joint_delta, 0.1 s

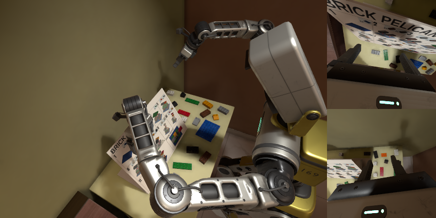R joints 134 44 -115 90 -78 67 34, 561 -218 340, 56 10 -82, 18 -98 0, 52. L joints 111 39 -97 81 -75 99 -138, 503 220 240, 0 0 -100, 0 -100 0, 110. Torso joints 299. Base. Camera 194 496 851, 38 -56 -73, -87 -49 -8

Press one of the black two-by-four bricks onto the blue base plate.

R470487493505480472515500 B500500500
